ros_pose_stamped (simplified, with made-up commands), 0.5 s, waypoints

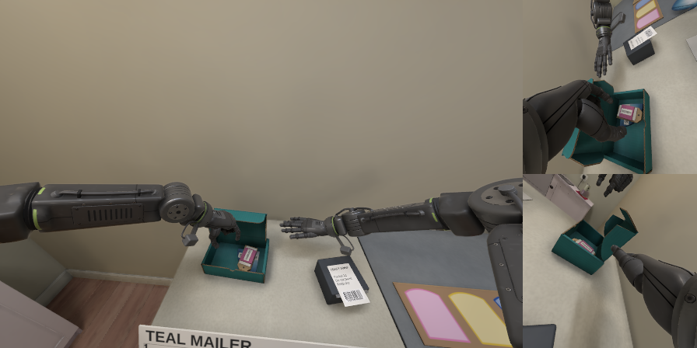R 517 -195 900, 13 25 -96, 43 86 28, 24, tips 47 87 62, 22 118 85, 4 129 85, -14 120 84, -34 103 72. L 467 62 1008, -2 5 -100, -39 92 5, 30, tips 16 -12 104, 18 -73 107, 5 -37 62, -8 -34 55, -18 -33 50. Base. Camera 142 -10 1452, 83 -8 -56, -10 -100 0
right_pose: {position: {x: 0.5170, y: -0.1948, z: 0.8997}, orientation: {x: 0.227, y: 0.964, z: 0.137, w: 0.034}}
right_gripper: {position: 0.0235}
right_thumb: {thumb_x: 0.0470, thumb_y: 0.0873, thumb_z: 0.0623}
right_index: {index_x: 0.0224, index_y: 0.1175, index_z: 0.0851}
right_middle: {middle_x: 0.0039, middle_y: 0.1293, middle_z: 0.0851}
right_ring: {ring_x: -0.0144, ring_y: 0.1203, ring_z: 0.0840}
right_little: {little_x: -0.0337, little_y: 0.1030, little_z: 0.0718}
left_pose: {position: {x: 0.4670, y: 0.0619, z: 1.0076}, orientation: {x: 0.199, y: -0.980, z: -0.025, w: 0.005}}
left_gripper: {position: 0.0305}
left_thumb: {thumb_x: 0.0159, thumb_y: -0.0116, thumb_z: 0.1041}
left_index: {index_x: 0.0177, index_y: -0.0725, index_z: 0.1068}
left_middle: {middle_x: 0.0048, middle_y: -0.0368, middle_z: 0.0620}
left_ring: {ring_x: -0.0079, ring_y: -0.0339, ring_z: 0.0552}
left_little: {little_x: -0.0177, little_y: -0.0327, little_z: 0.0497}
base: {forward: 0.0000, left: 0.0000, turn_left: 0.000}

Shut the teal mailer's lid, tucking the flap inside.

right_pose: {position: {x: 0.5178, y: -0.1943, z: 0.8990}, orientation: {x: 0.227, y: 0.964, z: 0.135, w: 0.034}}
right_gripper: {position: 0.0236}
right_thumb: {thumb_x: 0.0468, thumb_y: 0.0873, thumb_z: 0.0623}
right_index: {index_x: 0.0229, index_y: 0.1201, index_z: 0.0815}
right_middle: {middle_x: 0.0039, middle_y: 0.1292, middle_z: 0.0853}
right_ring: {ring_x: -0.0146, ring_y: 0.1223, ring_z: 0.0810}
right_little: {little_x: -0.0338, little_y: 0.1027, little_z: 0.0714}
left_pose: {position: {x: 0.4664, y: 0.0497, z: 1.0287}, orientation: {x: 0.261, y: -0.965, z: -0.033, w: 0.008}}
left_gripper: {position: 0.0308}
left_thumb: {thumb_x: 0.0157, thumb_y: -0.0110, thumb_z: 0.1046}
left_index: {index_x: 0.0178, index_y: -0.0725, index_z: 0.1069}
left_middle: {middle_x: 0.0048, middle_y: -0.0362, middle_z: 0.0617}
left_ring: {ring_x: -0.0080, ring_y: -0.0335, ring_z: 0.0549}
left_little: {little_x: -0.0175, little_y: -0.0327, little_z: 0.0497}
base: {forward: 0.0001, left: 0.0000, turn_left: 0.000}
